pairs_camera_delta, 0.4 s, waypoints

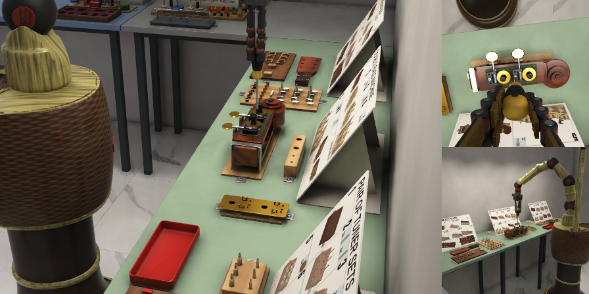R 95 -244 1517, 0 88 47, 33 -45 83, 31. Camera 779, 0 -88 -47

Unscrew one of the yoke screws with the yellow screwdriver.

position x=-1 y=-2 z=+0 rotation rx=+0.6 ry=+46.2 rz=+24.4 grip=-9
